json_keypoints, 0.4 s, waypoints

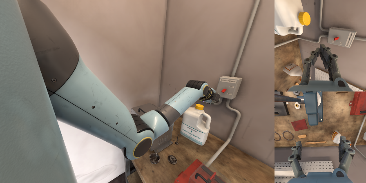R 629 -241 1274, 0 0 -100, 0 100 0, 104. L 731 264 1261, 91 -3 -42, 42 2 91, 0. Camera 119 80 1470, 49 81 -32, 86 -51 0
{"right": {"points": [628.6, -241.3, 1394.5, 628.8, -303.4, 1274.5, 629.0, -179.4, 1274.4]}, "left": {"points": [621.9, 267.3, 1311.4, 735.0, 263.7, 1270.0, 726.5, 263.4, 1251.9]}}

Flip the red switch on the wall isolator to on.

{"right": {"points": [628.3, -241.2, 1394.6, 628.5, -303.2, 1274.6, 628.6, -179.2, 1274.6]}, "left": {"points": [660.2, 252.3, 1321.0, 773.6, 255.7, 1280.6, 765.1, 255.8, 1262.0]}}
